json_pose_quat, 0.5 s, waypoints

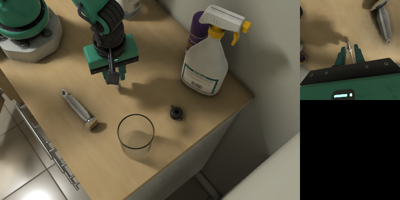R 272 95 47, 0 0 -100, -31 -95 0, 26. Camera 641 -111 743, -34 30 -89, 62 78 3
{"arm": {"position": [0.272, 0.095, 0.047], "rotation": [0.001, -0.988, 0.157, -0.001], "gripper": 0.026}}

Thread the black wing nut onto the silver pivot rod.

{"arm": {"position": [0.272, 0.099, 0.015]}}
